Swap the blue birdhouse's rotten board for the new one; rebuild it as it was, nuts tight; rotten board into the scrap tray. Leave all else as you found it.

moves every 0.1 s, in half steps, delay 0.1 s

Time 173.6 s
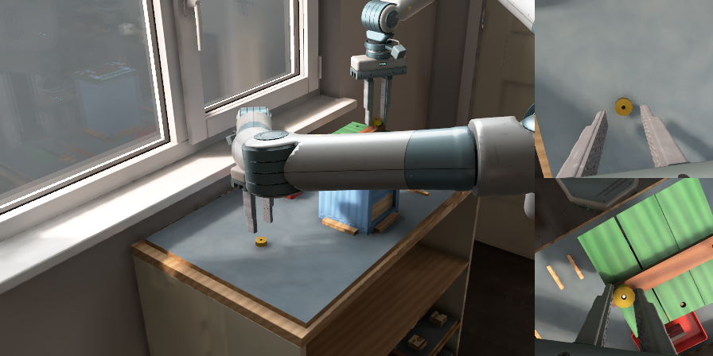C528 R565643595500600500401500488029e638553633 L489689549500600500565500576047e501607465

R501498497500474500510
R501498497500398500509e497528512
R501498497500360500500
R502498499501350502500
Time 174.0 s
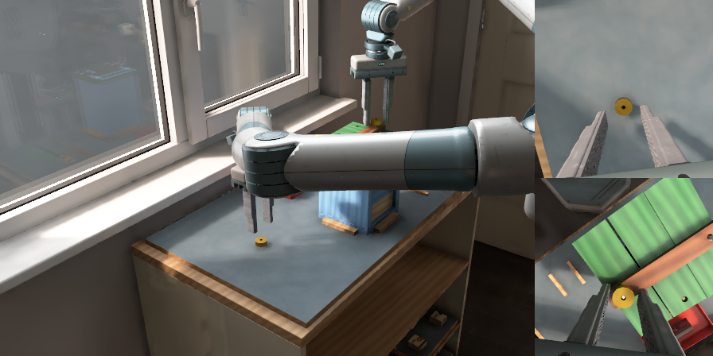C528 R565643595500600500402500479038e637552632 L489689549500600500565500576047e501607465

R502498499500348500500e497538517
R502498499500348500500
R502498499500346500500
R502498499500346500500e497534512
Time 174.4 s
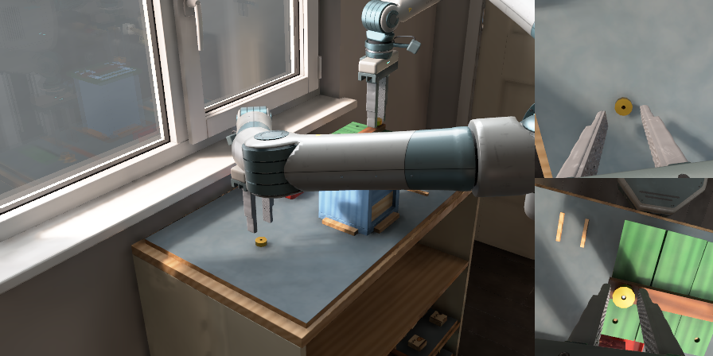C528 R565643595500600500461500408038e638559635 L489689549500600500565500576047e501607465

R502498499500346500500
R501498497500346500500e495528509
R501498497500346500500
R501498497500346500500
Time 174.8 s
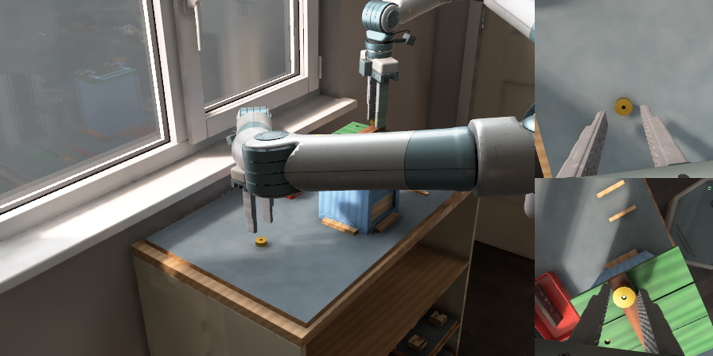C528 R565643595500600500544500410038e638564637 L489689549500600500565500576047e501607465

R502500499500348500500e495532509
R502500499500348500500
R504498498500348500500e496524506
R504498498500346500500
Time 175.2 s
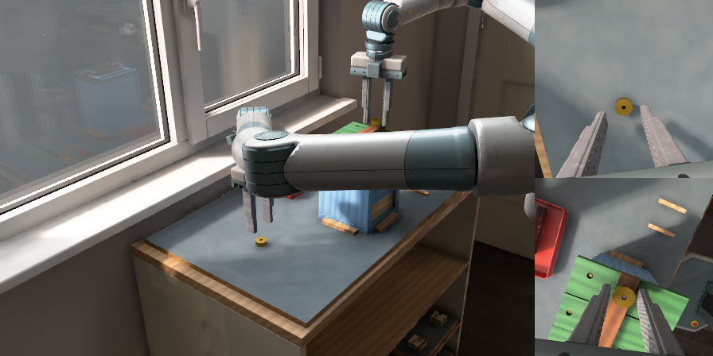C528 R565643595500600500597500474038e638568639 L489689549500600500565500576047e501607465

R502498499500346500500
R502498499500346500500e493524503
R502498499502346499500
R501498497502346499500
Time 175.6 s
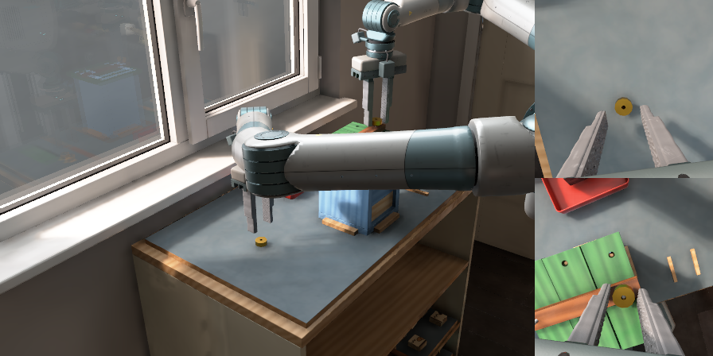C528 R565643595500600500583500556038e637572640 L489689549500600500565500576047e501607465

R501498497502348499500e492520502
R501498497500348500500
R502498499500348500500
R502498499500350500500e495522503
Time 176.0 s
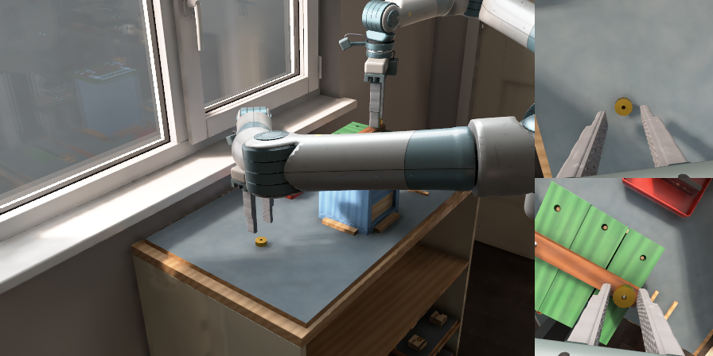C528 R565643595500600500523500597038e637574640 L489689549500600500565500576047e501607465

R502500499500384500500
R502498499500430500500
hold
hold
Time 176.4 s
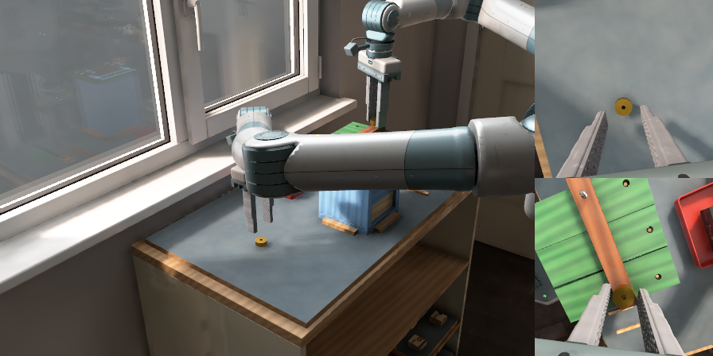C528 R565643595500600500463500593038e637577641 L489689549500600500565500576047e501607465

hold
hold
R501500497500548500480
R501500497500596500500e496488495
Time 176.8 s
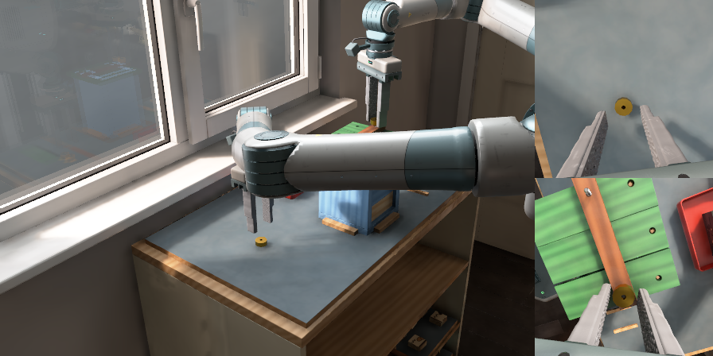C528 R565643595500600500466500594029e637577641 L489689549500600500565500576047e501607465

R501498497500634500500
R501498497500648500500
R501498497500652500500e497482495
R502498499500652500500
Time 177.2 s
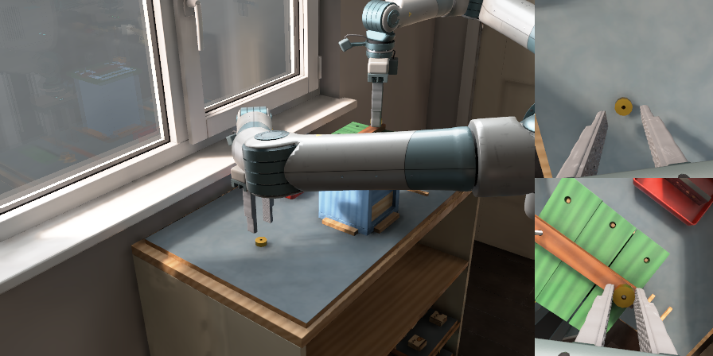C528 R565643595500600500541500591029e637574640 L489689549500600500565500576047e501607465

R502498499500652500500
R502498499500652500500e497478493
R502498499500654500500
R502498499500654500500
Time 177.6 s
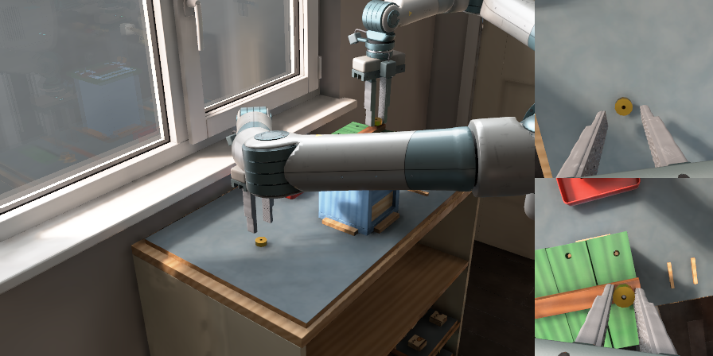C528 R565643595500600500596500529029e637571639 L489689549500600500565500576047e501607465

R502498499500654500500e497478493
R502498499500654500500
R502498499500654500500e498472490
R502498499500654500500
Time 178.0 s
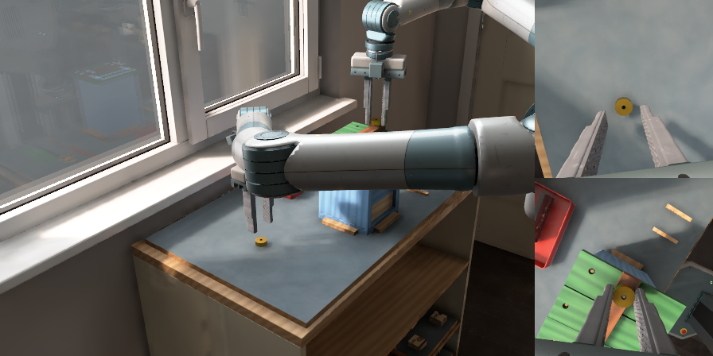C528 R565643595500600500585500447029e638567638 L489689549500600500565500576047e501607465

R502498499500654500500
R502498499500654500500e498476490
R502498499500654500500
R502498499500654500500
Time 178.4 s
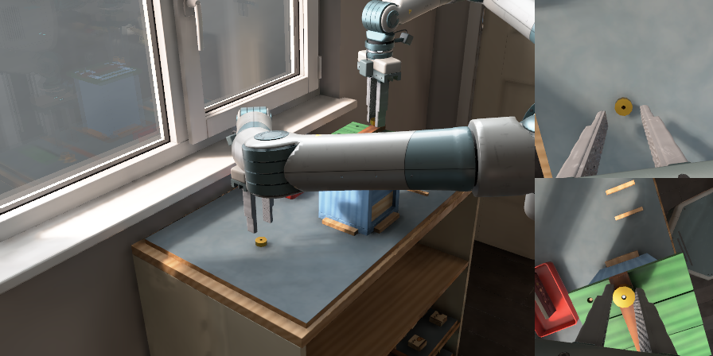C528 R565644595500600500515500401029e638562637 L489689549500600500565500576047e501607465

R502498499500654500500e497472488
R502498499500652500500
R504498498500652500500
R503498496500654500500e495468485
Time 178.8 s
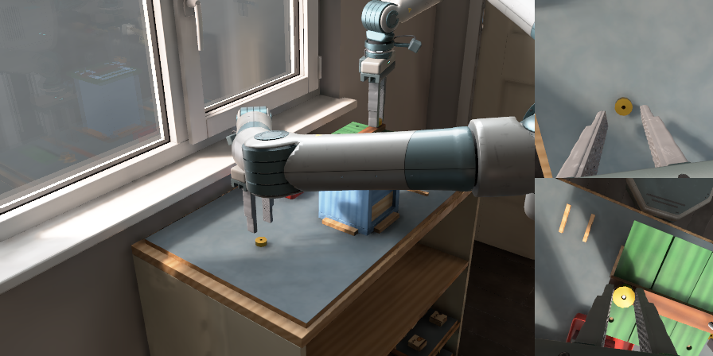C528 R565644595500600500436500423029e638558635 L489689549500600500565500576047e501607465

R503498496500654500500
R501498497500654500500
R501498497500648500500e496466482
R501498497500576500500
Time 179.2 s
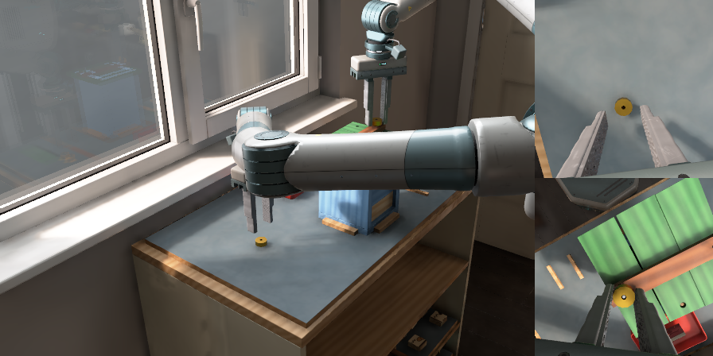C528 R565644595500600500400500498029e638552632 L489689549500600500565500576047e501607465

R501498497500484500510
R501498497500406500509
R501498497500366500500e496534515
R503500501500352500500
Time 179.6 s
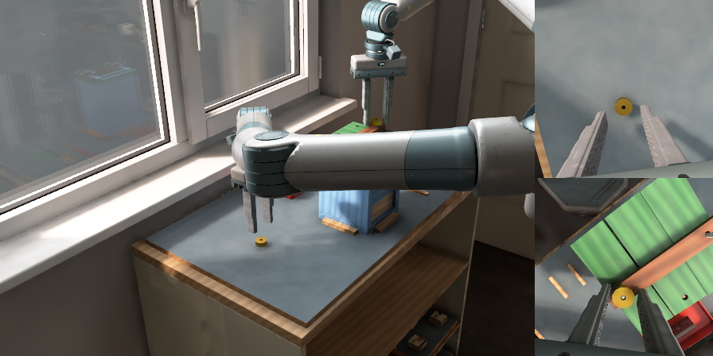C528 R565644595500600500404500472038e637554633 L489689549500600500565500576047e501607465

R502498499500348500500
R504498498500346500500e498536514
R502498499501346502500
R502498499500346500500
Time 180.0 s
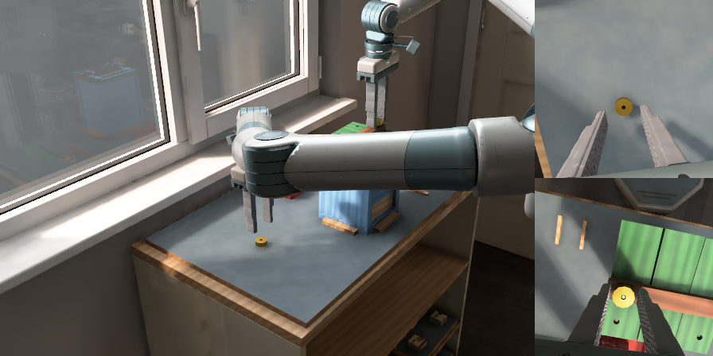C528 R565644595500600500457500409038e638559635 L489689549500600500565500576047e501607465

R502498499500348500500e496532511
R501498497500348500500
R502500499500346500500
R501500497500346500500e495528509
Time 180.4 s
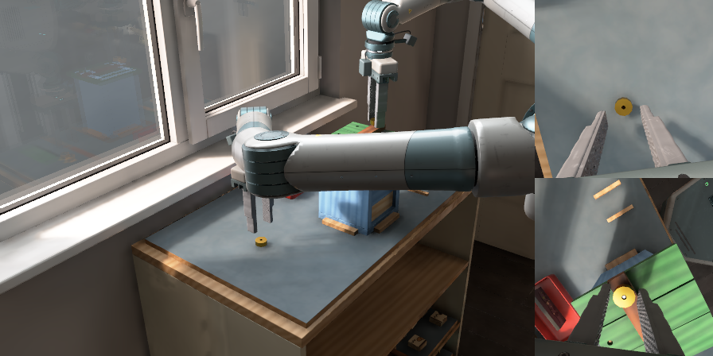C528 R565644595500600500540500408038e638564637 L489689549500600500565500576047e501607465

R502498499500346500500
R502498499500348500500
R504498498500348500500e494528505
R502498499500346500500
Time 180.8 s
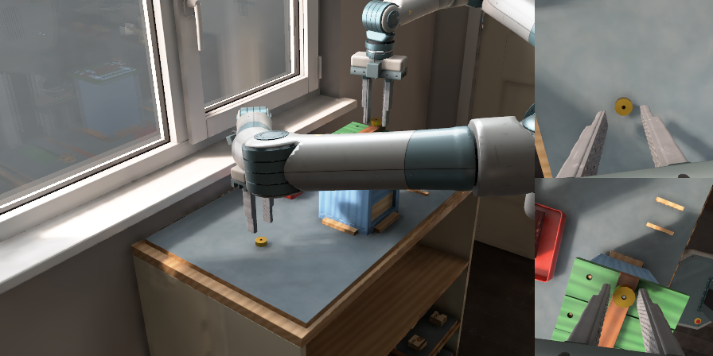C528 R565644595500600500595500470038e638568639 L489689549500600500565500576047e501607465

R501498497500346500500e493524503
R501498497500346500500
R501498497500346500500
R502500499500346500500e492520502
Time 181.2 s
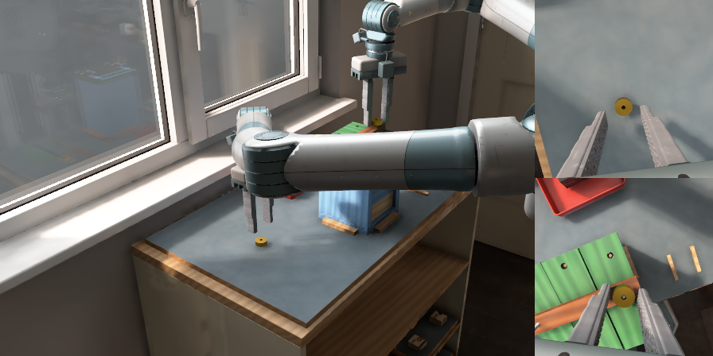C528 R565644595500600500585500553038e637572640 L489689549500600500565500576047e501607465

R502498499502348499500
R502498499502348499500
R503498496500346500500
R502498499500346500500e492524502
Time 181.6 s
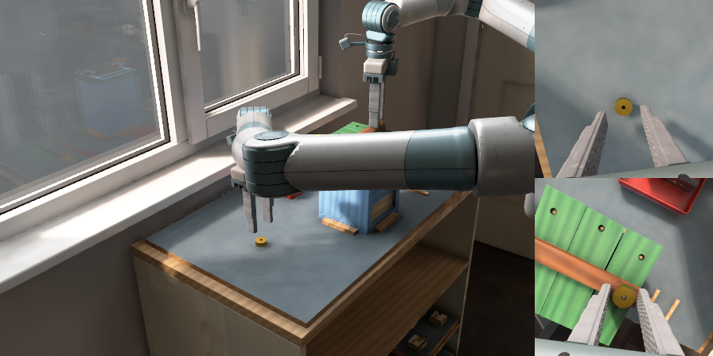C528 R565643595500600500516500599038e637575640 L489689549500600500565500576047e501607465

R502500499500376500500
R502498499500422500500
hold
hold
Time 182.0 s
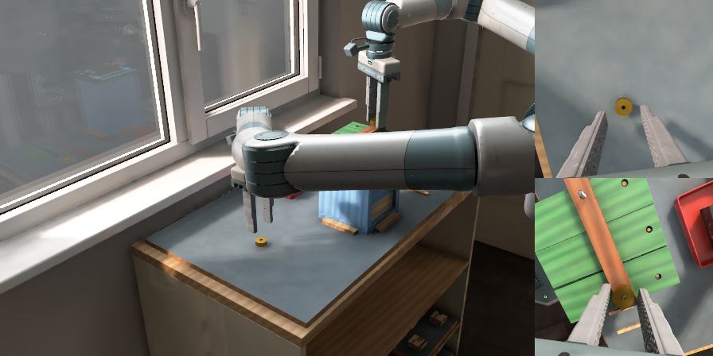C528 R565644595500600500463500593038e637577641 L489689549500600500565500576047e501607465

hold
hold
R501498497501548502480
R501498497501596502500e498488496
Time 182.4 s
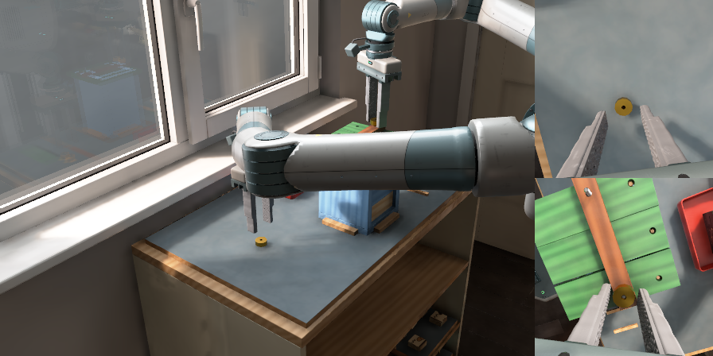C528 R565644595500600500466500594033e637577641 L489689549500600500565500576047e501607465

R502498499500634500500
R502498499500646500500
R502498499500652500500e497480495
R502498499500652500500
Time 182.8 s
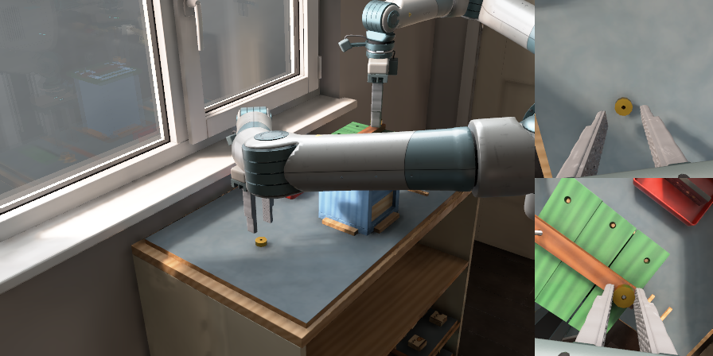C528 R565644595500600500541500591028e637575640 L489689549500600500565500576047e501607465

R502498499500654500500
R502498499500654500500e497478493
R502498499500654500500
R502498499500654500500
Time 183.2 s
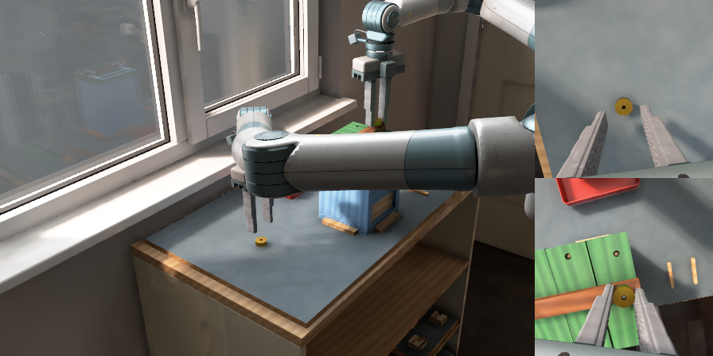C528 R565644595500600500596500529028e637571639 L489689549500600500565500576047e501607465

R502498499500654500500e497480493
R502498499500654500500
R502498499500654500500e498472490
R502498499500654500500
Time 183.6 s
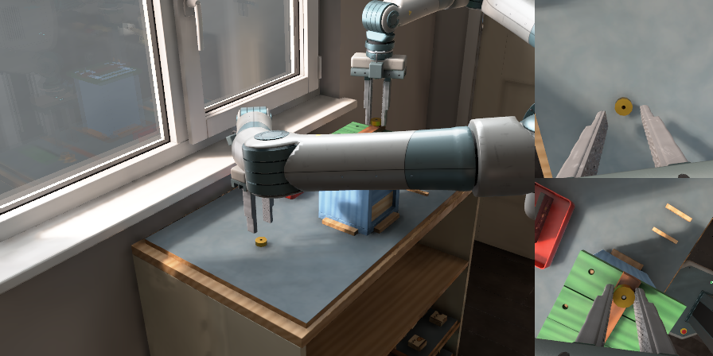C528 R565644595500600500585500447028e638567638 L489689549500600500565500576047e501607465

R502498499500652500500
R502498499500652500500
R502498499500654500500e498474490
R502498499500654500500
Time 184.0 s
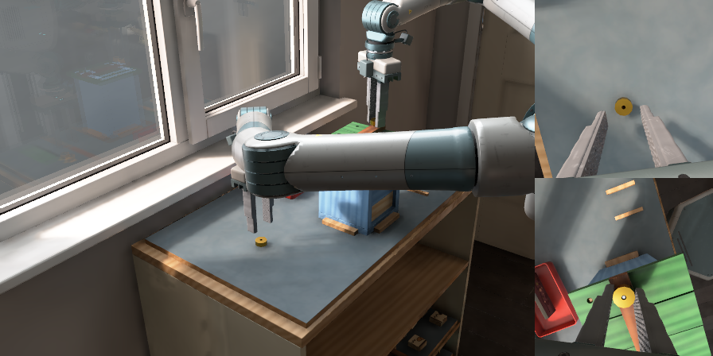C528 R565644595500600500516500401028e638563637 L489689549500600500565500576047e501607465

R501498497500654500500
R501498497500654500500e496470486
R501498497500654500500
R502498499500654500500
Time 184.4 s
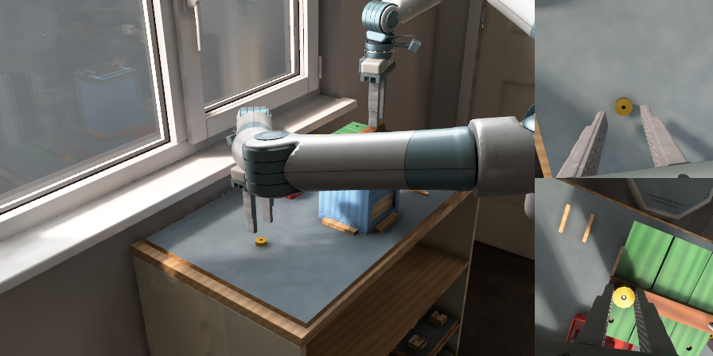C528 R565644595500600500436500423028e638558635 L489689549500600500565500576047e501607465

R502498499500642500500e495470485
R502498499500568500500
R502498499500476500510
R502498499500400500509
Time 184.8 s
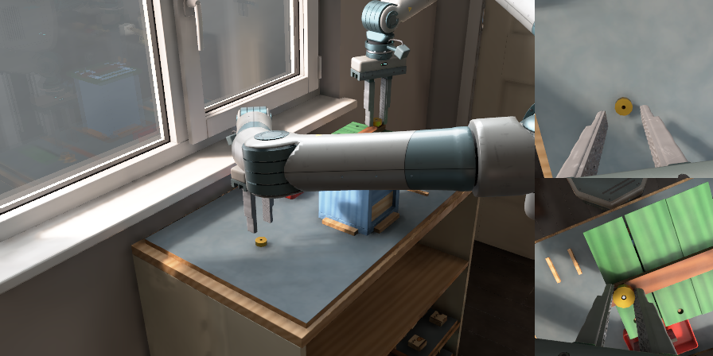C528 R565644595500600500408500462038e638555634 L489689549500600500565500576047e501607465

R502498499500364500500e497532512
R502500499500352500500
R502498499500348500500
R503498496500346500500e494534512
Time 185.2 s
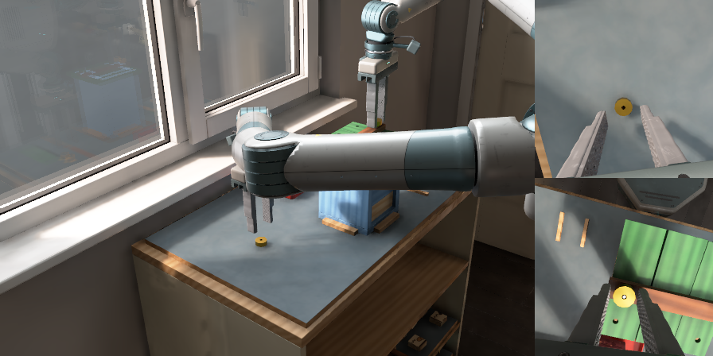C528 R565644595500600500461500408037e638560636 L489689549500600500565500576047e501607465

R501498497500346500500
R501500497500346500500e495528509
R502498499500348500500
R502498499500348500500
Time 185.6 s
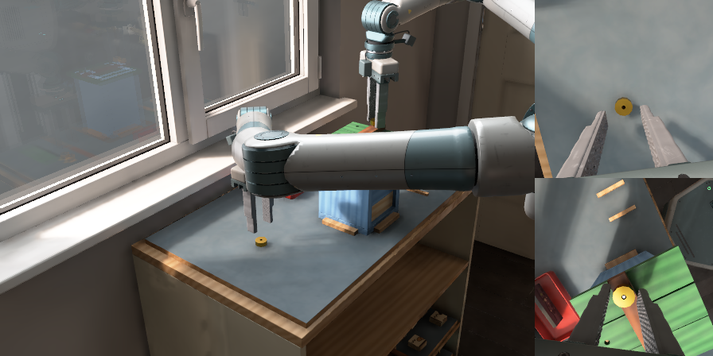C528 R565644595500600500544500410037e637564637 L489689549500600500565500576047e501607465

R502498499500346500500e497528508
R502500499500346500500
R504500498500346500500
R501498497500346500500e494526505
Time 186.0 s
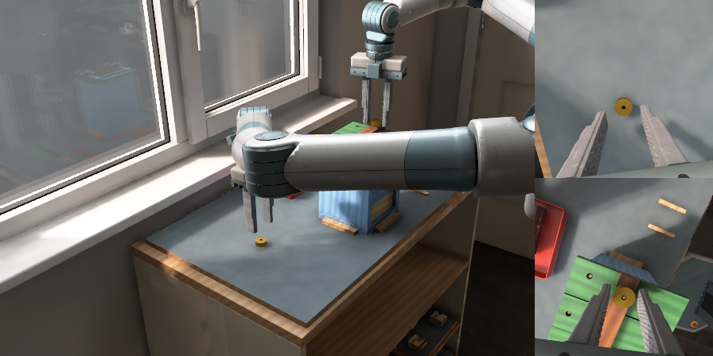C528 R565644595500600500597500474037e637569639 L489689549500600500565500576047e501607465

R501498497500348500500
R501498497500348500500
R502498499500348500500e493524503
R502498499500346500500
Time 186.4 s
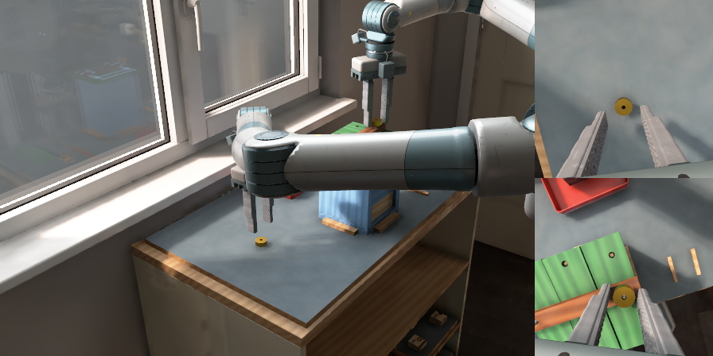C528 R565644595500600500583500556037e637573640 L489689549500600500565500576047e501607465

R502498499500346500500
R501500497500346500500e492522502
R502498499502346499500
R502498499502350499500
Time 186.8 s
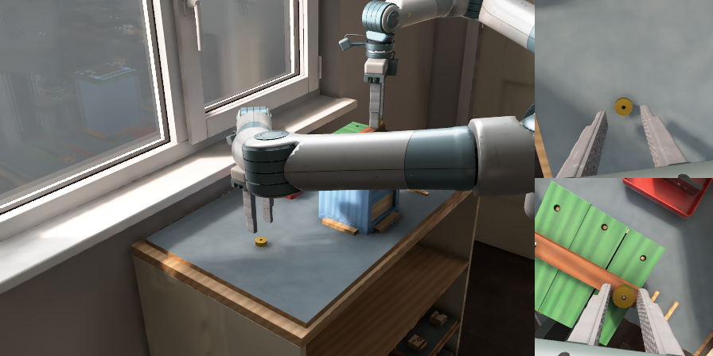C528 R565644595500600500512500599037e637576640 L489689549500600500565500576047e501607465

R501498497500384500500
R501498497500432500500
Re497500499
hold
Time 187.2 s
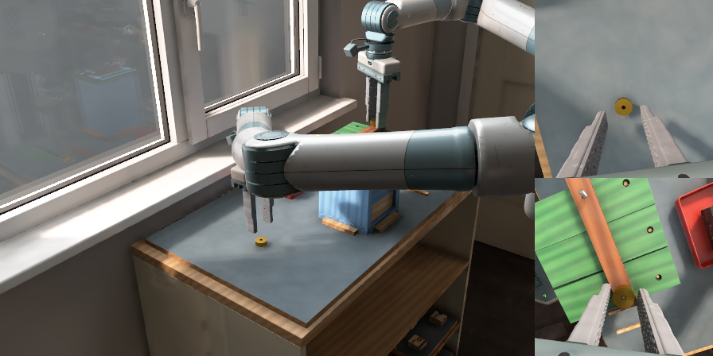C528 R565644595500600500463500593037e636578641 L489689549500600500565500576047e501607465

hold
hold
R504498498500546500480
R502498499500594500500
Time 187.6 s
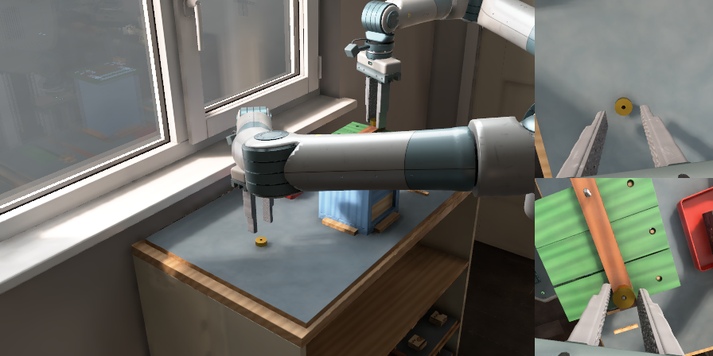C528 R565644595500600500466500594032e636577640 L489689549500600500565500576047e501607465

R502498499500632500500e501484497
R502498499500648500500
R504498498500652500500
R504498498500654500500
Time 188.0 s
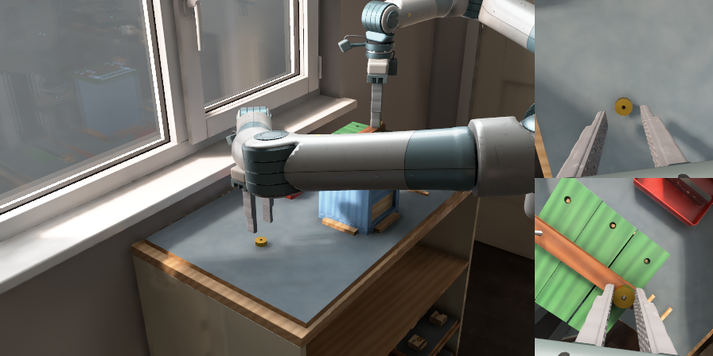C528 R565644595500600500541500591028e637575640 L489689549500600500565500576047e501607465

R504498498500654500500e497478493
R503498496500654500500
R503498496500654500500
R501498497500652500500
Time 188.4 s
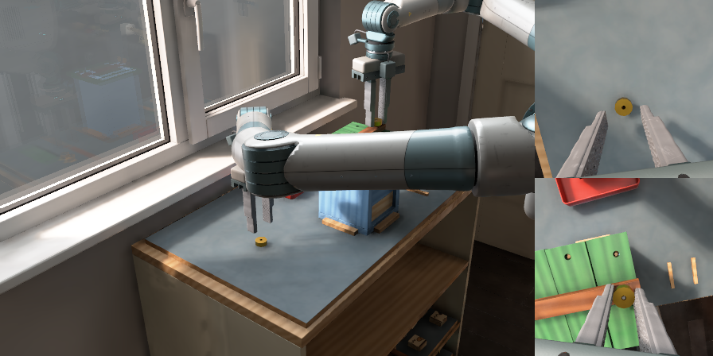C528 R565644595500600500596500529028e637571639 L489689549500600500565500576047e501607465

R501498497500652500500e497478493
R501498497500652500500
R501498497500654500500
R501498497500654500500e496476491
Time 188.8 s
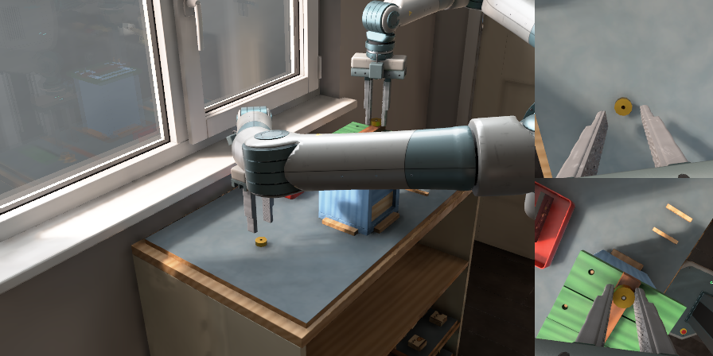C528 R565644595500600500585500447028e638567638 L489689549500600500565500576047e501607465

R501498497500654500500
R501498497500654500500
R501498497500648500500e497474488
R501498497500628500500
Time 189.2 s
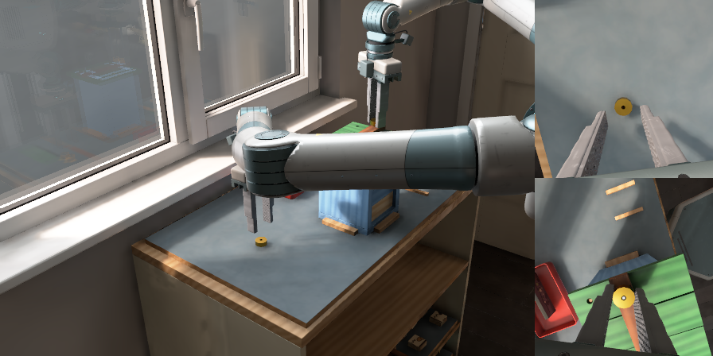C528 R565644595500600500516500401028e638563637 L489689549500600500565500576047e501607465

R501498497500608500500
R501498497500596500500
R501498497500590500500
R501498497500588500500e497484493
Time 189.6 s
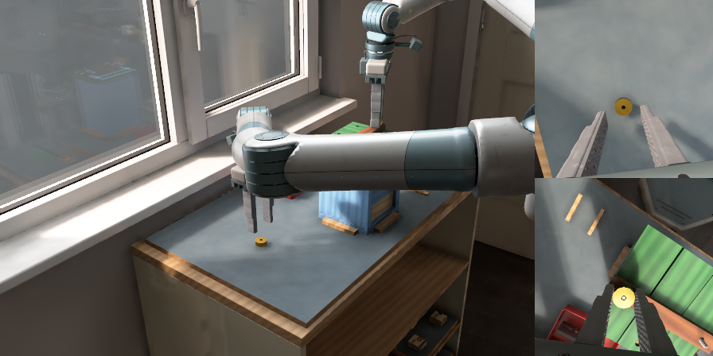C528 R565644595500600500459500409028e638560636 L489689549500600500565500576047e501607465

R501498497500586500500
R502498499500586500500
R502498499500584500500
R502498499500586500500e496482491
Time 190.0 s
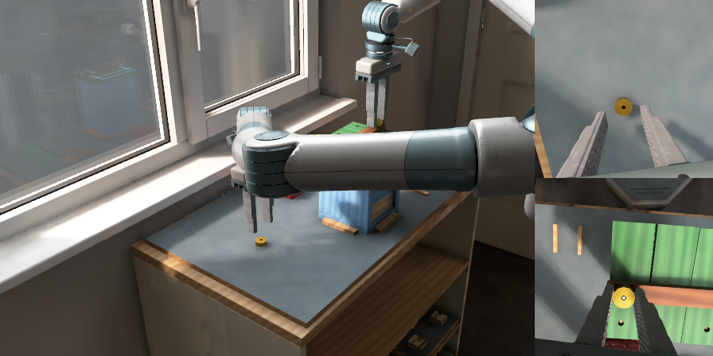C528 R565644595500600500422500438028e638557635 L489689549500600500565500576047e501607465

R502498499500586500500
R502498499500586500500
R502498499500586500500
R502498499500586500500
